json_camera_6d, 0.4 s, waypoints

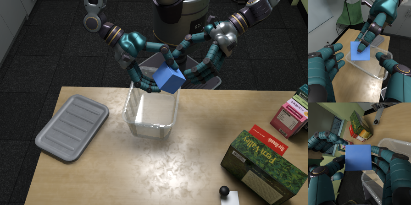R 40 -113 1072, 78 58 24, -62 66 41, 82, tips 0 -60 231, 37 50 235, 0 50 235, -37 50 235. L 129 -159 1052, -78 58 22, -36 -71 60, 122, tips 0 77 232, 37 -74 235, 0 -74 235, -37 -74 235. Camera 1177, -2 -58 -82
{"right": {"position": [0.040, -0.113, 1.072], "rotation": [-0.082, 0.468, -0.880, -0.624, 0.664, 0.411], "gripper": 0.082, "thumb": [0.000, -0.060, 0.231], "index": [0.037, 0.050, 0.235], "middle": [0.000, 0.050, 0.235], "ring": [-0.037, 0.050, 0.235]}, "left": {"position": [0.129, -0.159, 1.052], "rotation": [-0.511, -0.392, -0.765, -0.360, -0.710, 0.605], "gripper": 0.122, "thumb": [0.000, 0.077, 0.232], "index": [0.037, -0.074, 0.235], "middle": [0.000, -0.074, 0.235], "ring": [-0.037, -0.074, 0.235]}}

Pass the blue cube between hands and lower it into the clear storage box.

{"right": {"position": [0.040, -0.113, 1.071], "rotation": [-0.082, 0.468, -0.880, -0.623, 0.665, 0.412], "gripper": 0.067, "thumb": [0.000, -0.033, 0.226], "index": [0.037, 0.034, 0.232], "middle": [0.000, 0.035, 0.232], "ring": [-0.037, 0.035, 0.232]}, "left": {"position": [0.085, -0.123, 1.066], "rotation": [-0.519, -0.387, -0.762, -0.372, -0.700, 0.609], "gripper": 0.096, "thumb": [0.000, 0.068, 0.232], "index": [0.037, -0.055, 0.235], "middle": [0.000, -0.055, 0.235], "ring": [-0.037, -0.055, 0.235]}}
